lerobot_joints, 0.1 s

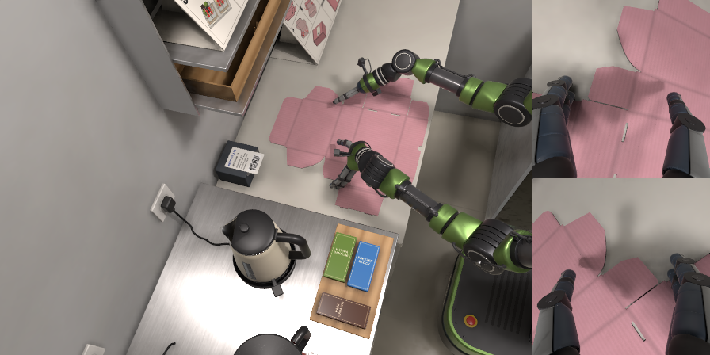R joints 17 29 59 53 -52 74, 774 -352 35, 56 -14 -82, -50 -85 -19, 126, tips 0 -75 146, 12 74 147, -12 74 147. L joints -23 27 62 37 -37 97, 731 -67 35, 57 -3 -82, 22 -96 19, 126, tips 0 75 145, 12 -74 147, -12 -74 147. Torso joints 625. Base. Camera 471 605 1386, 30 -36 -88, -91 -38 -16
{"right_j1.pos": 16.7, "right_j2.pos": 28.7, "right_j3.pos": 59.4, "right_j4.pos": 52.7, "right_j5.pos": -52.5, "right_j6.pos": 74.4, "right_grip.pos": 100, "right_thumb_x.pos": 0.0, "right_thumb_y.pos": -74.9, "right_thumb_z.pos": 145.6, "right_index_x.pos": 11.5, "right_index_y.pos": 73.7, "right_index_z.pos": 146.7, "right_middle_x.pos": -11.5, "right_middle_y.pos": 73.5, "right_middle_z.pos": 146.8, "left_j1.pos": -22.8, "left_j2.pos": 27.3, "left_j3.pos": 61.6, "left_j4.pos": 36.8, "left_j5.pos": -37.3, "left_j6.pos": 97.4, "left_grip.pos": 100, "left_thumb_x.pos": 0.0, "left_thumb_y.pos": 75.2, "left_thumb_z.pos": 145.4, "left_index_x.pos": 11.5, "left_index_y.pos": -74.0, "left_index_z.pos": 146.6, "left_middle_x.pos": -11.5, "left_middle_y.pos": -74.1, "left_middle_z.pos": 146.5, "t1.pos": 624.6, "forward.pos": 0.0, "left.pos": 0.0, "turn_left.pos": 0.0}

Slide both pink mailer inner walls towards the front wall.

{"right_j1.pos": 18.0, "right_j2.pos": 22.3, "right_j3.pos": 69.2, "right_j4.pos": 51.5, "right_j5.pos": -55.6, "right_j6.pos": 76.7, "right_grip.pos": 100, "right_thumb_x.pos": 0.0, "right_thumb_y.pos": -74.8, "right_thumb_z.pos": 145.6, "right_index_x.pos": 11.5, "right_index_y.pos": 73.6, "right_index_z.pos": 146.8, "right_middle_x.pos": -11.5, "right_middle_y.pos": 73.6, "right_middle_z.pos": 146.8, "left_j1.pos": -24.6, "left_j2.pos": 21.3, "left_j3.pos": 70.6, "left_j4.pos": 32.9, "left_j5.pos": -38.8, "left_j6.pos": 102.6, "left_grip.pos": 100, "left_thumb_x.pos": 0.0, "left_thumb_y.pos": 75.2, "left_thumb_z.pos": 145.4, "left_index_x.pos": 11.5, "left_index_y.pos": -74.1, "left_index_z.pos": 146.5, "left_middle_x.pos": -11.5, "left_middle_y.pos": -74.1, "left_middle_z.pos": 146.5, "t1.pos": 624.2, "forward.pos": 0.1, "left.pos": 0.0, "turn_left.pos": 0.0}
